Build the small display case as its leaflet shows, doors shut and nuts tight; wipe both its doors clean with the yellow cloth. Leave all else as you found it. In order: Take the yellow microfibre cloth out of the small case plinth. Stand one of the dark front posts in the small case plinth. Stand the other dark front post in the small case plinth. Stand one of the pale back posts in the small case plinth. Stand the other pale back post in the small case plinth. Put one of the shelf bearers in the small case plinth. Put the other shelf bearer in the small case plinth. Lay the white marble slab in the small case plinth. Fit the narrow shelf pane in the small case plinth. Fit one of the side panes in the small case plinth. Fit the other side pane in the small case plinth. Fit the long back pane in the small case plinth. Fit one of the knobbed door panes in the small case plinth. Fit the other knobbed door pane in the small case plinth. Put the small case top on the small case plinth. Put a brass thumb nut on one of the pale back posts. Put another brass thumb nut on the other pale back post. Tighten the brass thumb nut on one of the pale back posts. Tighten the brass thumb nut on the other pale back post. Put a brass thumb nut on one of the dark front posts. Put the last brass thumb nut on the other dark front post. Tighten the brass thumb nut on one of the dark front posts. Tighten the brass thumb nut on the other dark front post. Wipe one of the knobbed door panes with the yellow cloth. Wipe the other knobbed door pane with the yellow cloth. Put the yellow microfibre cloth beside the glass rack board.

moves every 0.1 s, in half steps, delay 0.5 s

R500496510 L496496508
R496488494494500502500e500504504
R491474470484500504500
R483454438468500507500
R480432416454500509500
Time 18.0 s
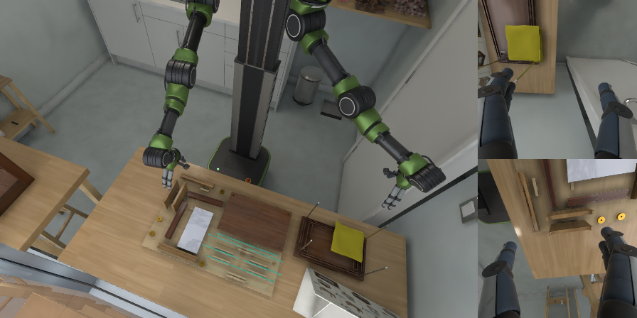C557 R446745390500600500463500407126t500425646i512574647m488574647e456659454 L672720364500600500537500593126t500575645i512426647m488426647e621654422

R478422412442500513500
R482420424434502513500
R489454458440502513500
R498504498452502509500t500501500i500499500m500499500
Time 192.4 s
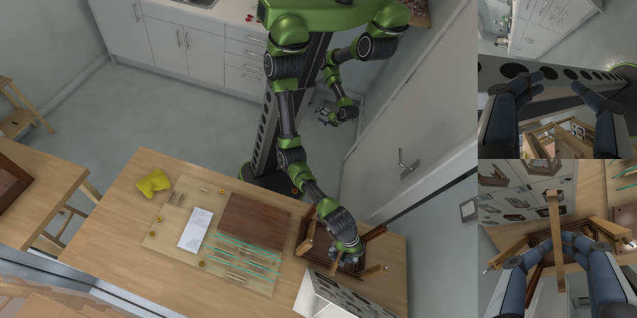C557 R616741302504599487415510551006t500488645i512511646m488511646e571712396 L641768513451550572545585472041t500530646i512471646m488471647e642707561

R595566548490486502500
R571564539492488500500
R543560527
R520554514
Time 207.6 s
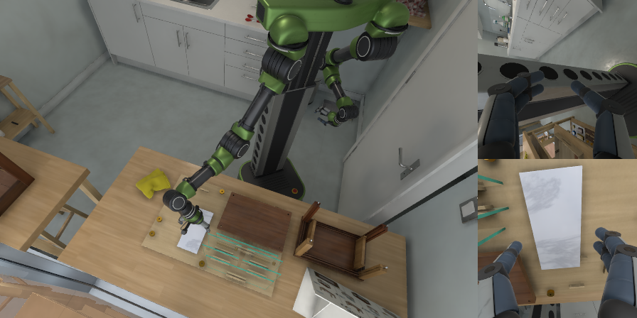C557 R469782343498600501406498533114t500434646i512565647m488565647e512714412 L640768513451550572545584472041t500530646i512471646m488471647e642707561

R502540500500500500500
R502532502
R502520502
hold
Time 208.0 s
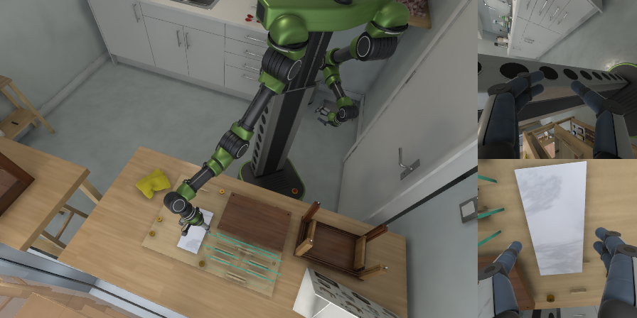C557 R469787343498600501406498533114t500434646i512565647m488565647e511713411 L640768513451550572545584472041t500530646i512471646m488471647e642707561

hold
Rt500504500i500497500m500496500
Rt500511500i500489500m500488500
Rt500511500i500489500m500488500
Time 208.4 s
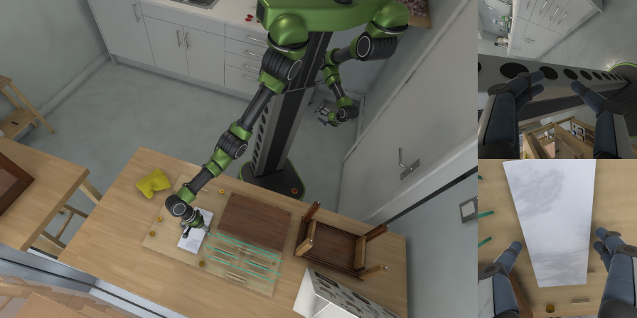C557 R470794343499600501406498533114t500434646i512565647m488565647e509711409 L640768513451550572545584472041t500530646i512471646m488471647e642707561

Rt500511500i500489500m500489500
Rt500503501i500499501m500497501
Rt500516501i500490501m500488501
Rt500528499i500480501m500478501
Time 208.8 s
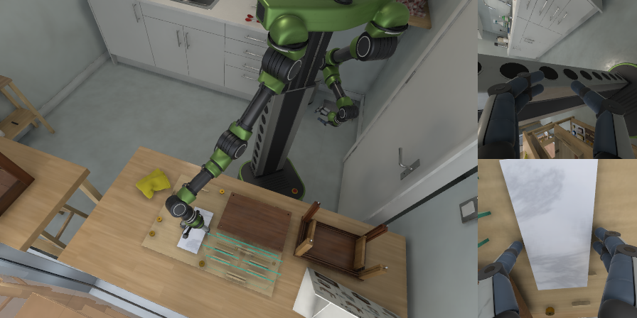C557 R470795343499600501406498533109t500437646i512563647m488563647e509710408 L640768513451550572545584472041t500530646i512471646m488471647e642707561

Rt500531498i500477500m500475500
Rt500533497i500474499m500472499
Rt500532497
hold
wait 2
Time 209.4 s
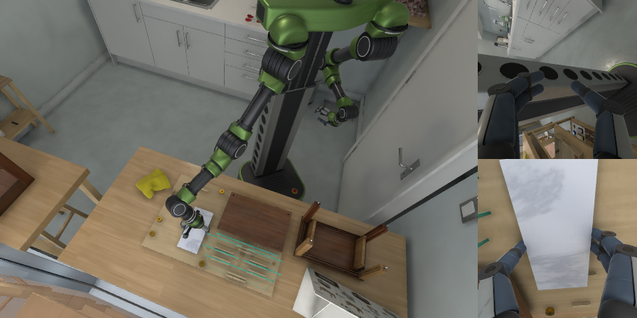C557 R470795343499600501406498533095t500445646i512556647m488556647e509710408 L640768513451550572545584472041t500530646i512471646m488471647e642707561

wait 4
R500496502
hold
hold
R500482502
R500464502
R498440500
R496422496498496504500
R486410486494490508500
R477406474488484516500
R463402459484474522500
R459398449479466530500
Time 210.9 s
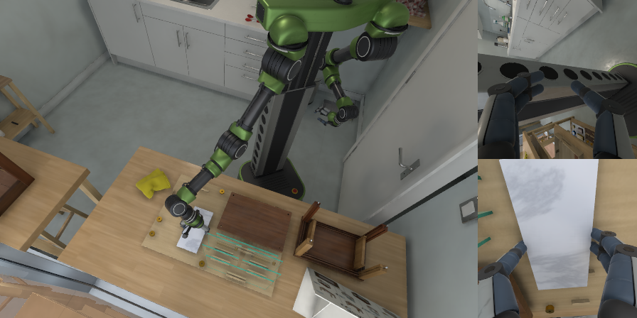C557 R469793343499600501406498533094t500445645i512556647m488556647e510711409 L640768513451550572546584472041t500530646i512471646m488471647e642707561

R459390437477456536500
R465384431475448539500
R476382425475442541500
R488384422475440541500
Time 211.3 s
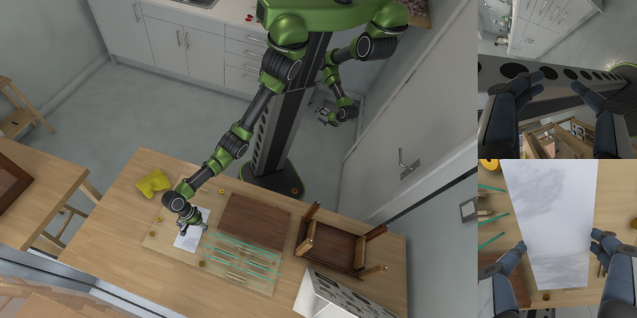C557 R467779340493600497404495528094t500445645i512556647m488556647e511713410 L640768513451550572545584472041t500530646i512471646m488471647e642707561

R500390422477438540500
R514396422479436540500
R528402425481434540500
R544412427483432538500
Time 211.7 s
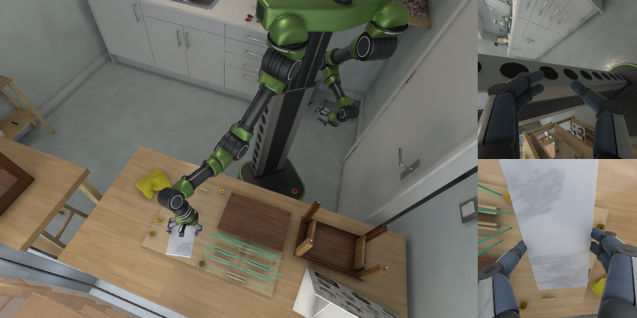C557 R460763329478595480403478505094t500445645i512556647m488556647e511711408 L640768513451550572546584472041t500530646i512471646m488471647e642707561

R561426431485432534500
R577438436489430532500
R591452440491428530500
R599464446493428530500
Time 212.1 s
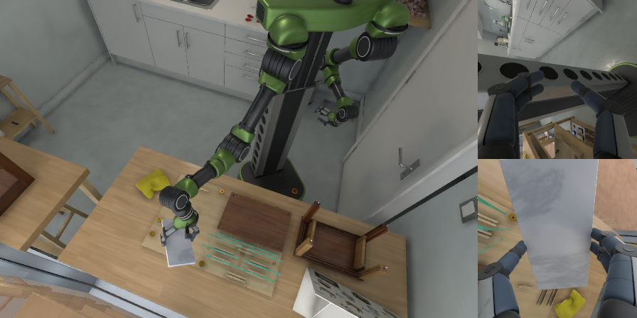C557 R459746316468585458413456476094t500445645i512556647m488556647e512708403 L640768513451550572545584472041t500530646i512471646m488471647e642707561

R607472452495426528500
R613478458497426528500
R619482464497426526500
R621484469499426526500
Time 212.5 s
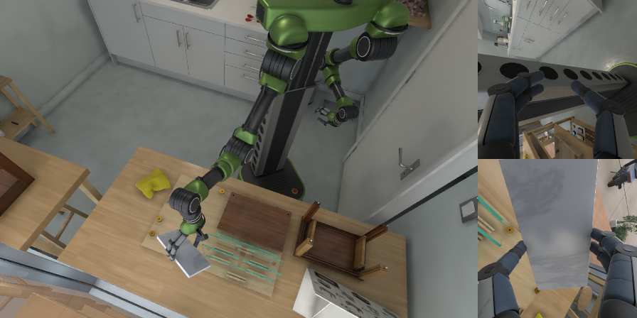C557 R469734304473575440438439451094t500445645i512556647m488556647e516707399 L640768513451550572545584472041t500530646i512471646m488471647e642707561

R623486475499426526500
R622484479501426528500
R624486485503426528500
R626486491503426528500
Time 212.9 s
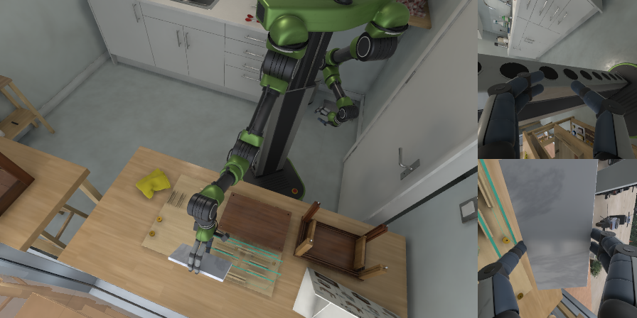C557 R486730295488570430473430434094t500445645i512555647m488555647e523708396 L640768513451550572545584472041t500530646i512471646m488471647e642707561

R626486497505426526500
R620488503505430524500
R586490504504450518500
R550492505502472510500
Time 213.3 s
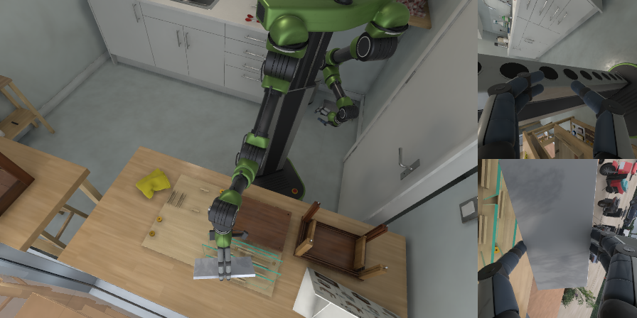C557 R506729290508570429512429431094t500445645i512555647m488555647e530709394 L640768513451550572545584472041t500530646i512471646m488471647e642707561

R518494504
hold
hold
hold
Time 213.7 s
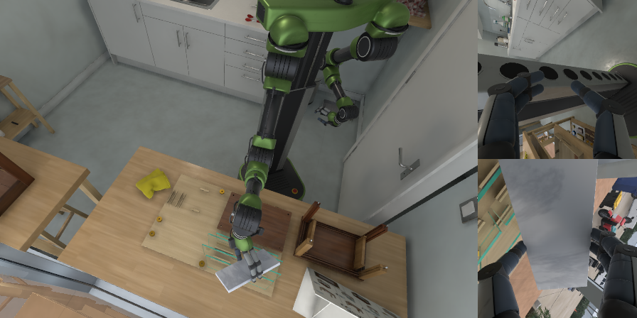C557 R527728290524575438549435441094t500445645i512555647m488555647e538709392 L640768513451550572545584472041t500530646i512471646m488471647e642707561

R542494507502478508500
R582494512504454518500
R616494516505434524500
R626494519507428528500
